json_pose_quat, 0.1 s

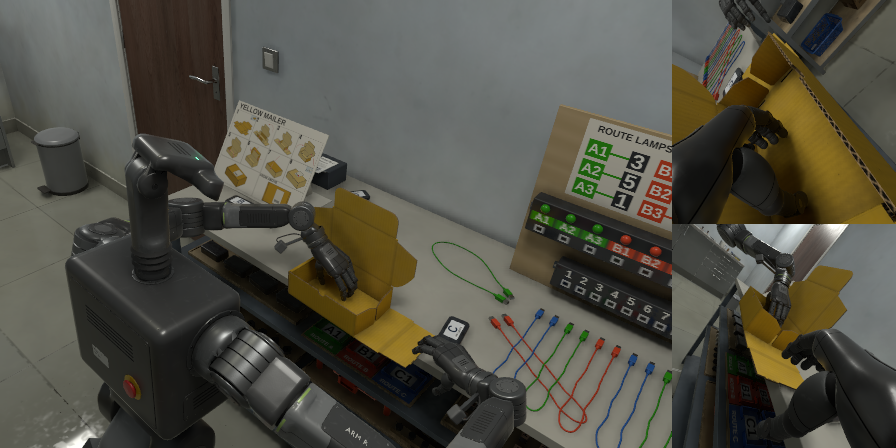R 443 -354 892, 19 54 -82, 27 78 57, 81, tips 15 -1 125, 21 95 126, 4 96 125, -12 95 121, -28 96 106. L 536 -1 868, 18 -4 -98, 6 100 -3, 70, tips 15 -5 124, 21 -90 126, 4 -89 126, -13 -90 122, -27 -89 109. Base. Camera -365 -675 1805, 67 51 -54, 64 -77 7
{"right": {"position": [0.443, -0.354, 0.892], "rotation": [0.051, 0.159, 0.941, 0.294], "gripper": 0.081, "thumb": [0.015, -0.001, 0.125], "index": [0.021, 0.095, 0.126], "middle": [0.004, 0.096, 0.125], "ring": [-0.012, 0.095, 0.121], "little": [-0.028, 0.096, 0.106]}, "left": {"position": [0.536, -0.001, 0.868], "rotation": [0.093, 0.027, 0.995, -0.016], "gripper": 0.070, "thumb": [0.015, -0.005, 0.124], "index": [0.021, -0.090, 0.126], "middle": [0.004, -0.089, 0.126], "ring": [-0.013, -0.090, 0.122], "little": [-0.027, -0.089, 0.109]}, "base": [0.000, 0.000, 0.000]}

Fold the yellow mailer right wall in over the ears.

{"right": {"position": [0.443, -0.353, 0.884], "rotation": [0.050, 0.161, 0.937, 0.306], "gripper": 0.075, "thumb": [0.015, 0.002, 0.125], "index": [0.021, 0.091, 0.126], "middle": [0.004, 0.091, 0.125], "ring": [-0.012, 0.090, 0.121], "little": [-0.027, 0.093, 0.108]}, "left": {"position": [0.535, 0.003, 0.857], "rotation": [0.088, 0.024, 0.996, -0.022], "gripper": 0.079, "thumb": [0.022, 0.004, 0.124], "little": [-0.028, -0.091, 0.109]}}
